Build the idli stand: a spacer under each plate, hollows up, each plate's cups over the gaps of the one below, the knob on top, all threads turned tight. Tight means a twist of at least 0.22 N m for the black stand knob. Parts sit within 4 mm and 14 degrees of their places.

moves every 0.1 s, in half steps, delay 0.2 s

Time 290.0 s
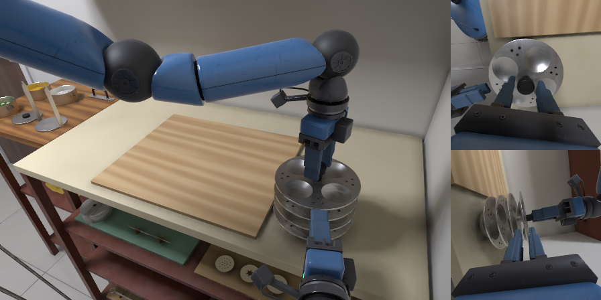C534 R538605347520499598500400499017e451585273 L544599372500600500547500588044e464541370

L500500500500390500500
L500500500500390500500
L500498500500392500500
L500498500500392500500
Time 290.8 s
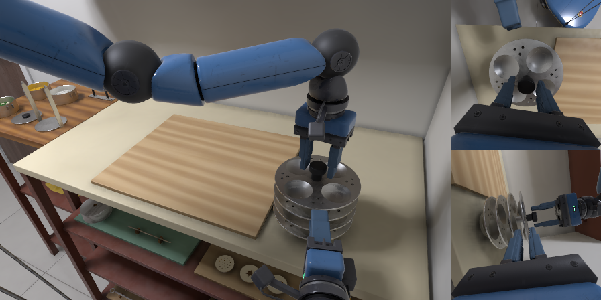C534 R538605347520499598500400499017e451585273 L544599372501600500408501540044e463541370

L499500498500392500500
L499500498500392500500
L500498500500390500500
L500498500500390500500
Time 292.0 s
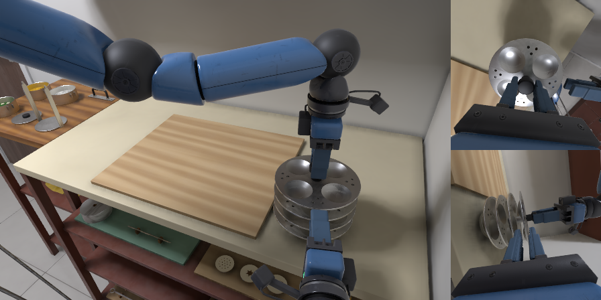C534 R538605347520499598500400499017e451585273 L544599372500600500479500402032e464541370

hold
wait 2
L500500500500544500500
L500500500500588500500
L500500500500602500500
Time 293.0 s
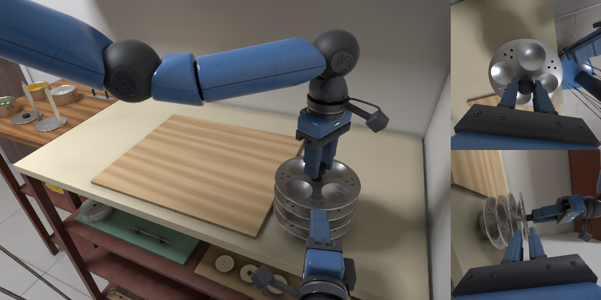C534 R538604347520499598500400499017e451585273 L544599372500600500406500465032e464541370

L500500500500602500500
L500500500500602500500
L500500500500602500500
L500500500500604500500
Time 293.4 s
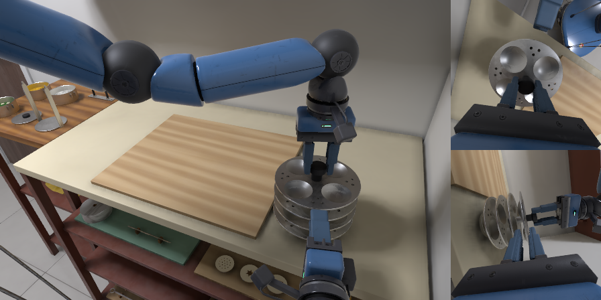C534 R538604347520499598500400499017e451585273 L544599372500600500405500531032e463541370

L500500500500604500500
L500500500500602500500
L500500500500602500500
L500500500500602500500
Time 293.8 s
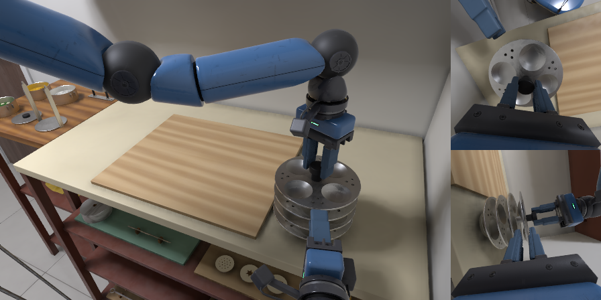C534 R538604347520499598500400499017e451585273 L543599372500600500455500589032e463541370

L500500500500602500500
L500500500500602500500
L500500500500602500500
L500500500500602500500
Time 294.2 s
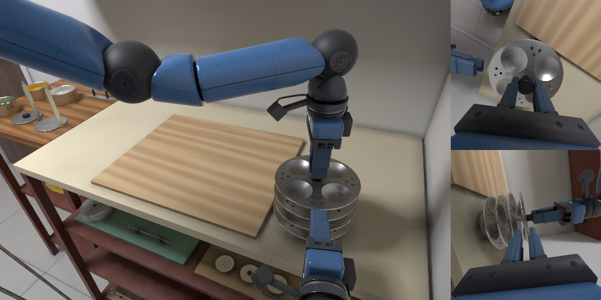C534 R538604347520499598500400499017e451585273 L543599372500600500530500595032e463541370

L500500500500602500500
L500500500500602500500
L499500498500604500500
L499500498500602500500
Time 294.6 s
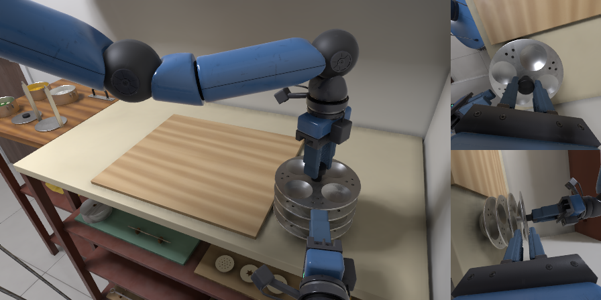C534 R538604347520499598500400499017e451585273 L544599372500600500589500547032e464541370

L499500498500602500500
L499500498500604500500
L499500498500602500500
L499500498500602500500
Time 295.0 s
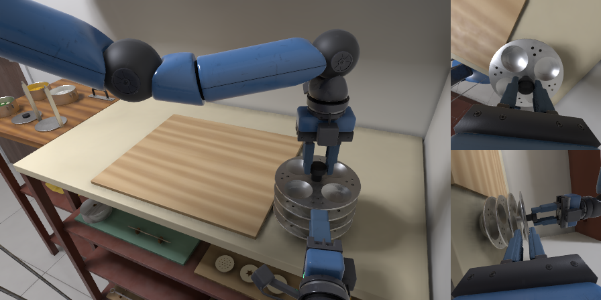C534 R538605347520499598500400499017e451585273 L544599372500600500596500470032e464541370

L499500498500602500512
L499500498500602500500
L500500500500596500500
L498500501500560500500
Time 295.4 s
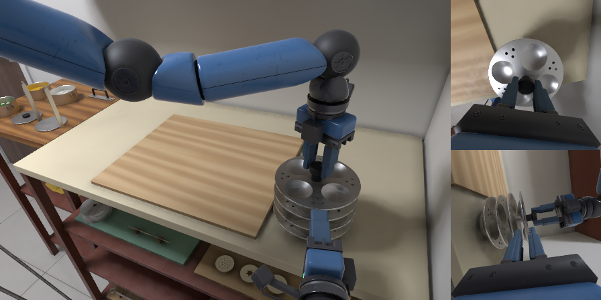C534 R538605347520499598500400499017e451585273 L544599372500600500539500408040e464541370

L498500501500512500500
L500500500500456500500
L500498500500412500500
L500498500500394500500
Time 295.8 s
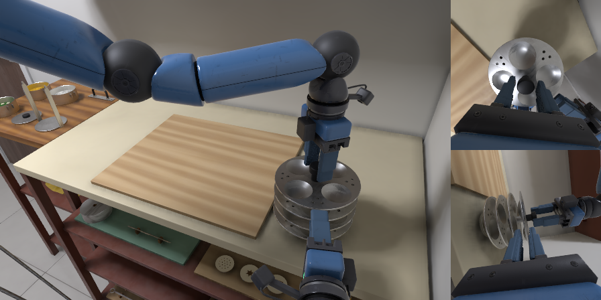C534 R538604347520499598500400499017e451585273 L544599372500600500537500407044e464541370

L500500500500392500500
L500498500500392500500
L498498501500390500500
L498500501500390500500
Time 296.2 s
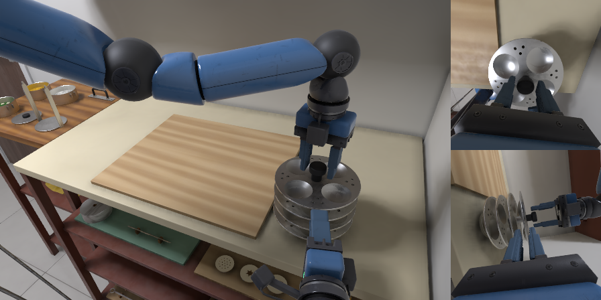C534 R538605347520499598500400499017e451585273 L544599372500600500593500463044e464540370

L500500500500392500500
L500498500500392500500
L499498498500392500500
L499500498500390500500
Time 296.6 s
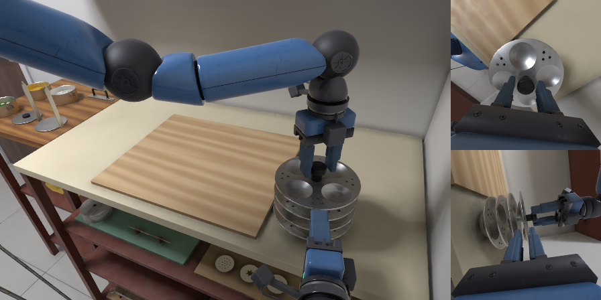C534 R538605347520499598500400499017e451585273 L544599372500600500585500553044e464541370

L500498500500390500500
L500498500500390500500
L500500500500392500500
L500500500500392500500
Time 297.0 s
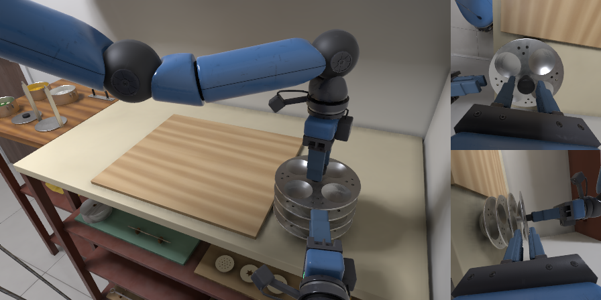C534 R538604347520499598500400499017e451585273 L544599372500600500528500596044e464541370

L500498500500392500500
L500498500500390500500
L500498500500390500500
L498500501500392500500
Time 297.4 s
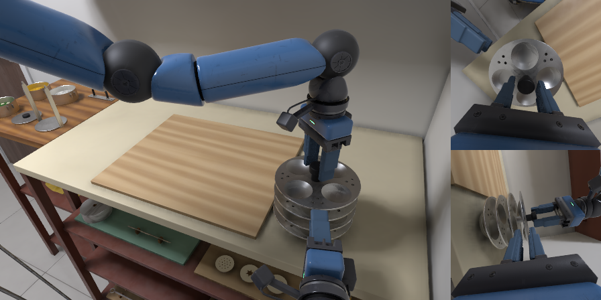C534 R538605347520499598500400499017e451585273 L544599372500600500448500586044e464541370

L498500501500392500500
L500500500500390500500
L500498500499390498500
L500498500499392498500
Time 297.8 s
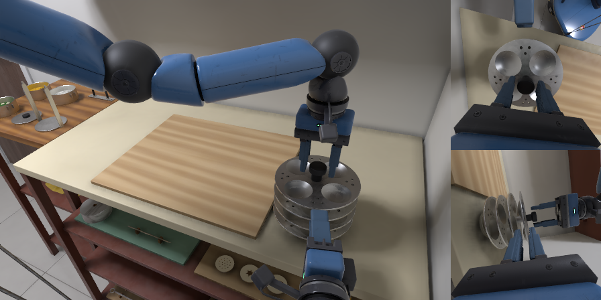C534 R538605347520499598500400499017e451585273 L544599372500600500402500520044e464541370

L498500501500392500500
L500498500500390500500
L499498498500390500500
L500500500500390500500
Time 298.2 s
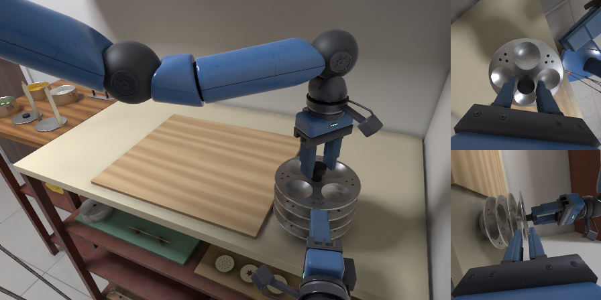C534 R538604347520499598500400499017e451585273 L544599372500600500419501441044e463541370

L500500500500398500460
L500498500500434500460
L498498501500472500460
hold
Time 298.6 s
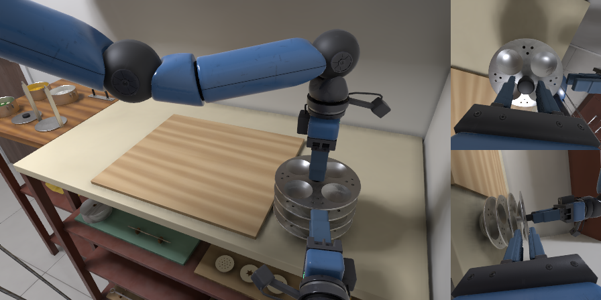C534 R538605347520499598500400499017e451585273 L544599372500600500476500403044e464541370

hold
L500500500500500500467
hold
hold
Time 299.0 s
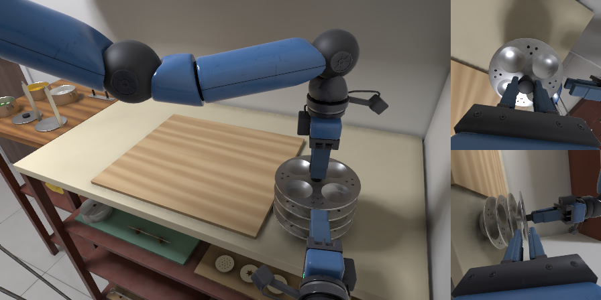C534 R538604347520499598500400499017e451585273 L544599372500600500479500402032e464541370

hold
L500500500500544500500
L500500500500588500500
L500500500500602500500
L500500500500602500500
L500500500500602500500
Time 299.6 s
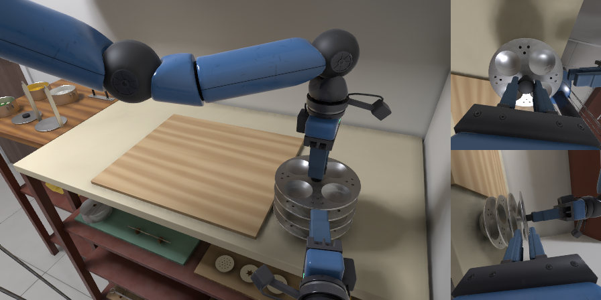C534 R538604347520499598500400499017e451585273 L544599372500600500441500419032e463541370

L500500500500602500500
L500500500500602500500
L500500500500602500500
L500500500500602500500
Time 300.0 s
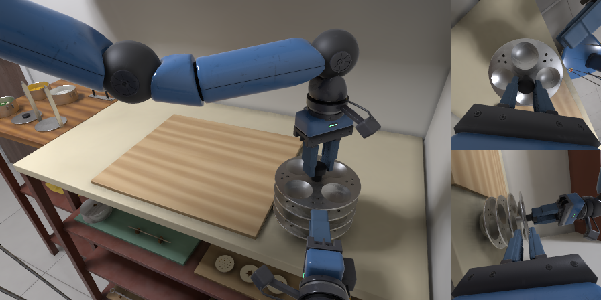C534 R538604347520499598500400499017e451585273 L544599372500600500400500494032e463541370

L500500500500602500500
L500500500500602500500
L500500500500602500500
L500500500500602500500
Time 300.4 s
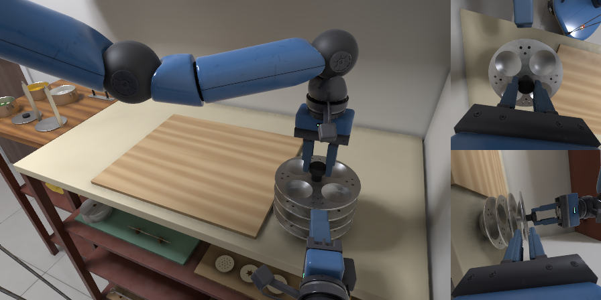C534 R538604347520499598500400499017e451585273 L544599372500600500418500558032e463541370

L500500500500604500500
L500500500500602500500
L500500500500602500500
L500500500500602500500
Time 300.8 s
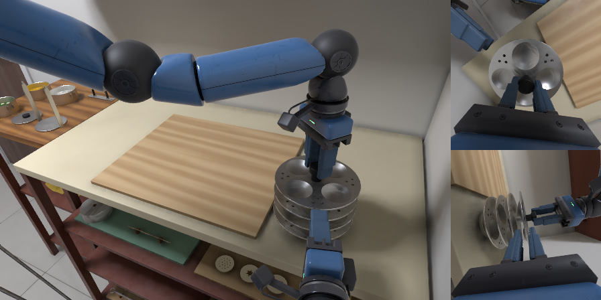C534 R538604347520499598500400499017e451585273 L544599372500600500483500598032e464541370

L500500500500604500500
L500500500500604500500
L500500500500602500500
L500500500500602500500
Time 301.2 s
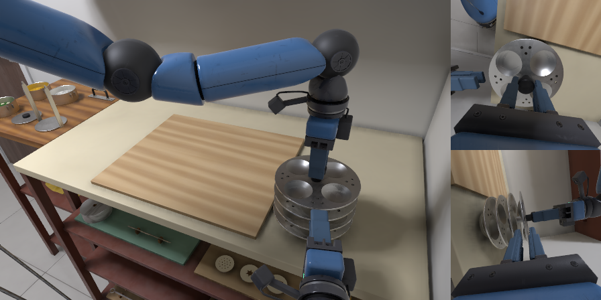C534 R538604347520499598500400499017e451585273 L544599372500600500565500576032e464541370

L500500500500602500500
L500500500500602500500
L500500500500602500500
L500500500500602500500
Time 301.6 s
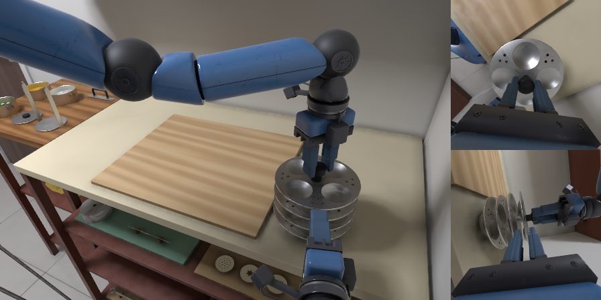C534 R538604347520499598500400499017e451585273 L544599372500600500600500509032e464540370

L500500500500602500500
L500500500500602500500
L500500500500602500512
L500500500500602500500
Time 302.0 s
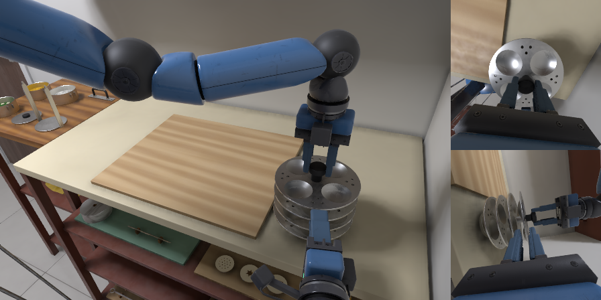C534 R538604347520499598500400499017e451585273 L544599372500600500583500444032e464540370

L500500500500596500500
L500500500500560500500
L500500500500514500500
L500500500500458500500
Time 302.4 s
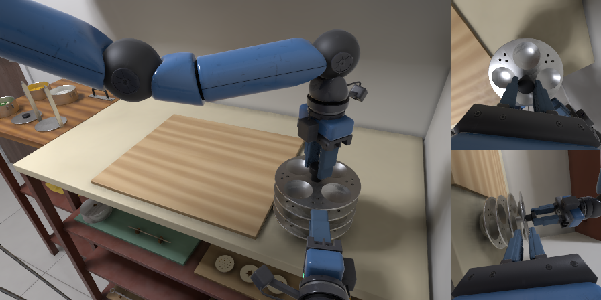C534 R538604347520499598500400499017e451585273 L544599372500600500526500404043e464541370

L500500500500414500500
L498498501500398500500
L498498501500396500500
L498500501500394500500
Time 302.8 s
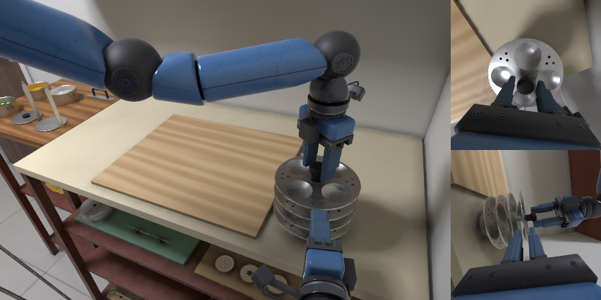C534 R538605347520499598500400499017e451585273 L544599372500600500569500427044e464540370

L499500498500394500500
L499500498500394500500
L500498500500394500500
L500498500500394500500
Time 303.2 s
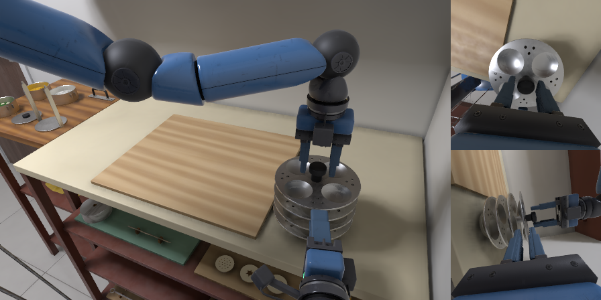C534 R538605347520499598500400499017e451585273 L544599372500600500600500500044e464541370

L500498500500394500500
L500500500500394500500
L500500500500394500500
L500498500500394500500
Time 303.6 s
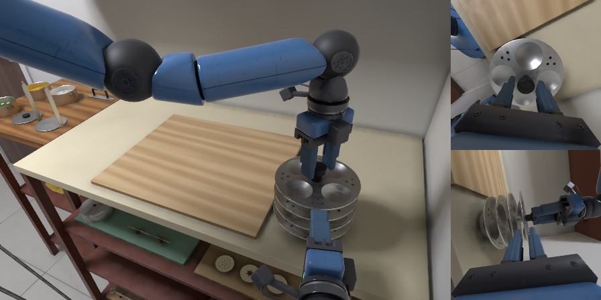C534 R538605347520499598500400499017e451585273 L544599372500600500569500572044e464541370

R501500502 L500498500500394500500
R502500510 L497500499500394500500
R502498521498502501500 L497500499500394500500
R502498527 L500498500500394500500
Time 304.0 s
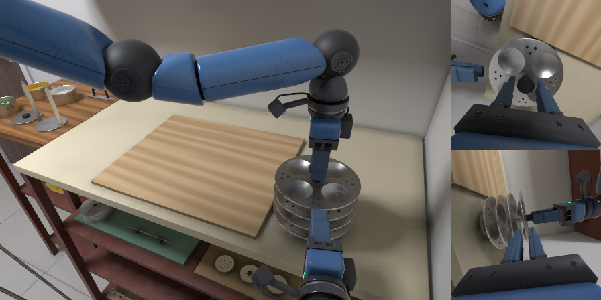C534 R539605348520499598500400499017e451585274 L544599372500600500495500600044e464541370

R503498529 L501498502500394500500
R506500526 L500498500500394500500
R505500524 L500500500500394500500
R504500520 L500500500499394498500
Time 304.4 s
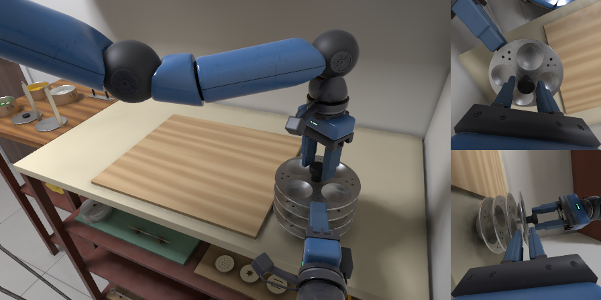C534 R540604354521500598500400500017e453584276 L544599372500600500425500566044e464541370

R503498518501500502483 L500498500499394498500
L498498501500394500500
L498498501500400500460
R500500500 L499500498500436500460
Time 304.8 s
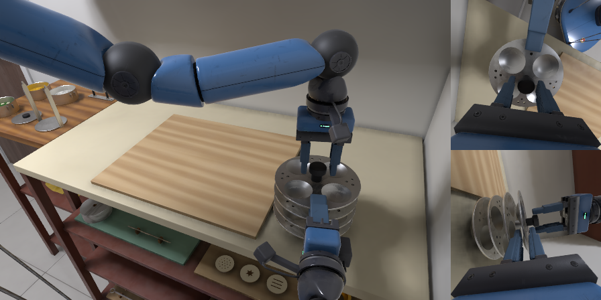C534 R540604357521500598501400500017e454584277 L544599372501600500400501501044e463541370

R500498500 L499500498500474500460
L500498500500492500500
L500500500500498500460
hold
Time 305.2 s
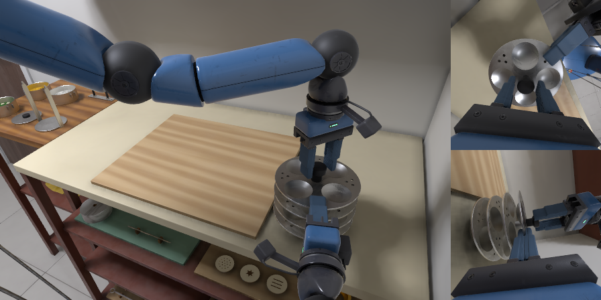C534 R540605357521500598501400500003e454584277 L544599372501600500408501462034e463541370

hold
hold
hold
L500500500500544500500
L500500500500586500500
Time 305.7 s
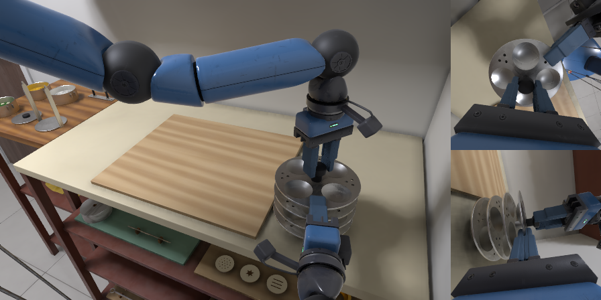C534 R540605357521501598501400500003e454584277 L544599372501600500406501466032e463541370

L500500500500600500500
L500500500500600500500
L500500500500600500500
R500498500500500500500 L500500500500602500500
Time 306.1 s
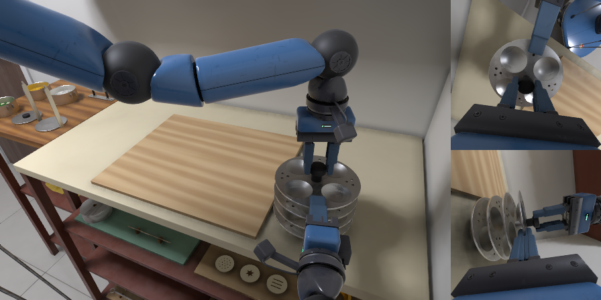C534 R540605357521501598501400500003e454584277 L544599372501600500408501539032e463541370

L500500500500602500500
L500500500500600500500
L500500500500600500500
L500500500500602500500
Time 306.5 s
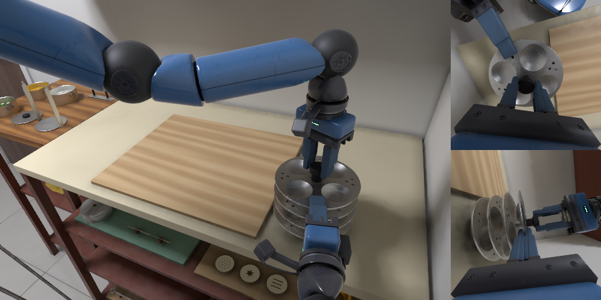C534 R540605357521501598500400501003e454584277 L544599372500600499452501588032e463541370

L500500500500602500500
L500500500500602500500
L499500498500602500500
L499500498502602499500
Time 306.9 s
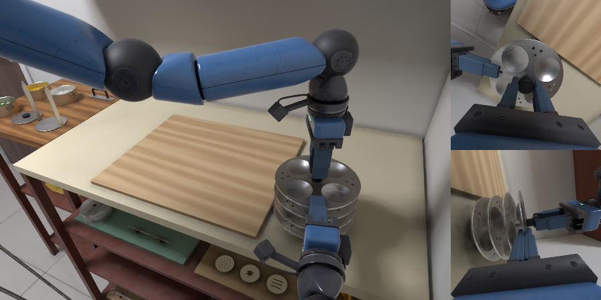C534 R540605357521501598501400500003e454584277 L544599372499600499536501593032e464540370

L499500498502602499500
L499500498499598498500
L499500498499586498500
L499500498500574500500
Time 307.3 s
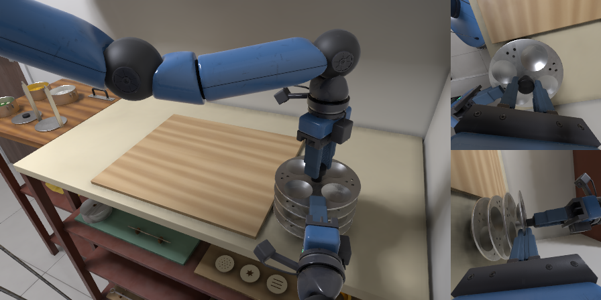C534 R540605357521501598500400500003e454584277 L544599373499600499589501545032e464540370

L499500498500568500500
L499500498500568500500
L499500498500568500500
L499500498500566500500
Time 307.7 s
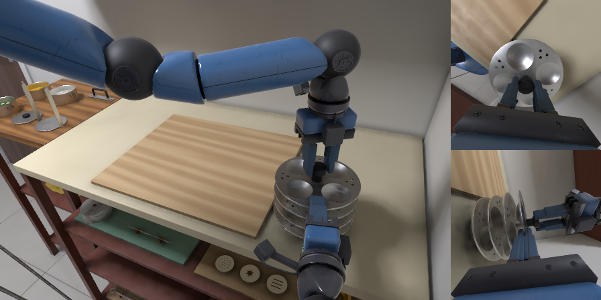C534 R540605357521501598501400501003e454584277 L544599373499600500600501495032e464540370

L497500499500566500500
L497500499500564500500
L497500499500540500500
hold
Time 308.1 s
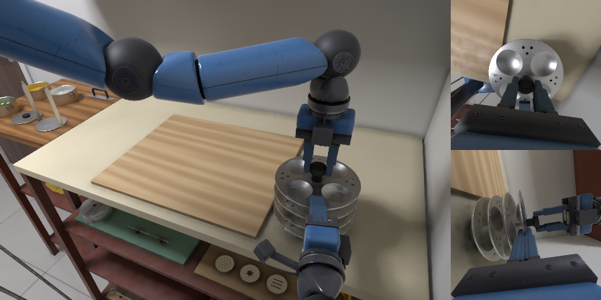C534 R540605357521501598501400501003e454584277 L544599373500600500587501451032e464540370

L497500499500504500500
hold
hold
L499500498500522500500
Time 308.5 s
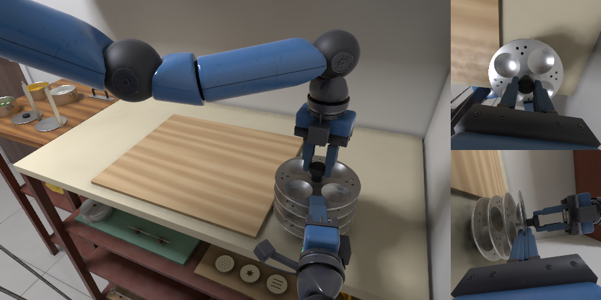C534 R540605357521501598500400501003e454584277 L544599372500600501586500449032e464541370

L499500498500542500500
L497500499500548500500
L498500501500546500500
L500500500500530500500
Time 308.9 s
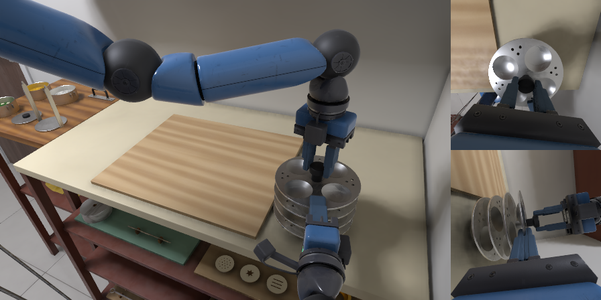C534 R540605358521501598501400501003e454584277 L544599372500600500572500431032e464541370

hold
L500500500500504500500
hold
R499498498500500500514 L500500500500502500528
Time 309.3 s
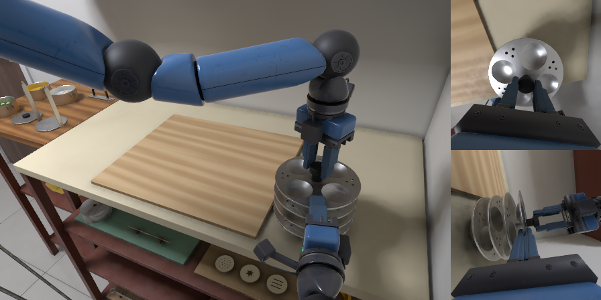C534 R540605358521501598501400501003e454584277 L544599372500600500563500422032e464541370

hold
hold
L500500500
hold
hold
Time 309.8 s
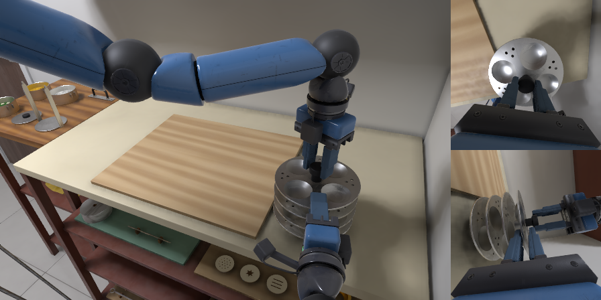C534 R540604357522501598501400501017e454584277 L543599372500600500562500422044e464541370

R498500501
hold
R497498497 L497496499
R496498484 L497484499
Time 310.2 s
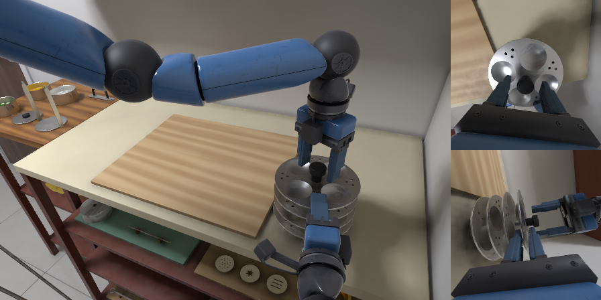C534 R540605357521501598501400501017e454584277 L544599372500600500562500422060e464541370

R495500470 L498470501
R493498460 L490458502500500494500
R490496452 L478454504497500486500
R489490449 L464464508494500479500
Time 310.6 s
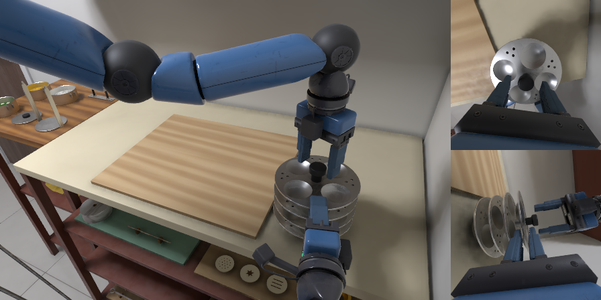C534 R539605353521501598501400501017e451585275 L543594372501600500562500422060e462543370

R486484448 L454478509494500472500
R487484451 L446486510494500468500
R490488459 L442486512493500466500
R495490472 L444484511493500466500
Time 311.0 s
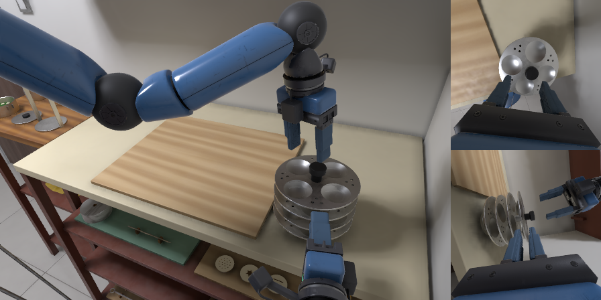C534 R536602340521501598501400501017e446586271 L534587374522597496560483422060e448562372

L448484510494500468500
L456488509494500474500
R500500500 L468492506495500483500
L483494505498500490500
